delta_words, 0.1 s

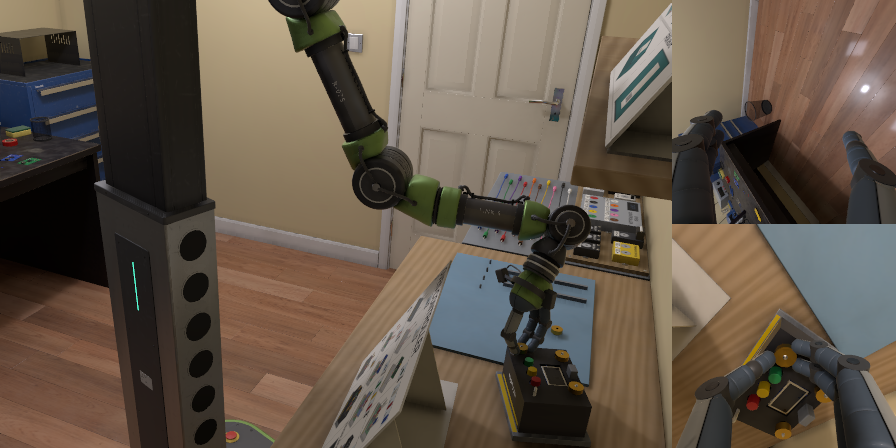R 370 670 967, 0 100 -1, 81 1 59, 17, tips 0 -18 145, 12 17 146, -12 16 146. L -613 702 1833, 5 74 67, -12 67 -73, 126, tips 0 75 145, 12 -74 147, -12 -74 147. Base. Camera 1620, 1 41 91, 100 -3 0

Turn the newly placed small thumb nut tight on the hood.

R right 1 up 3 tipaway 1 ccw 23 open 4t500498500i500503500m500503500 L right 0 tipaway 0 B500500500
